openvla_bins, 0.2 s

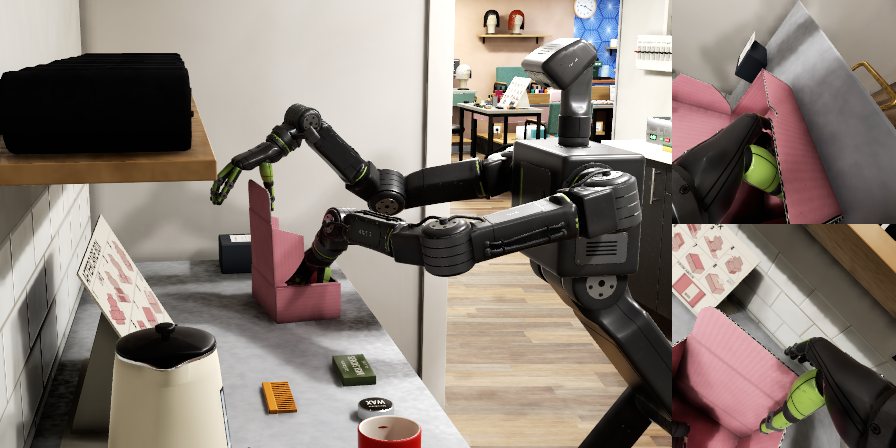R -195 -45 1972, -19 98 11, -88 -12 -45, 96, tips 15 -12 123, 21 106 124, 4 106 126, -13 107 121, -28 103 103. L -64 171 1976, -23 97 10, 44 19 -88, 73, tips 15 14 123, 15 -106 123, 6 -43 74, -10 -40 66, -22 -39 60. Base. Camera 576, 0 -98 -20

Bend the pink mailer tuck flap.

125 143 129 128 128 128 255 128 128 128 128 128 128 128 128 128 128 128 128 128 128 128 128 128 128 128 128 128 155 128 128 128 128 128 128 128 128 128 128 128 128 128 128 128 128 128 128
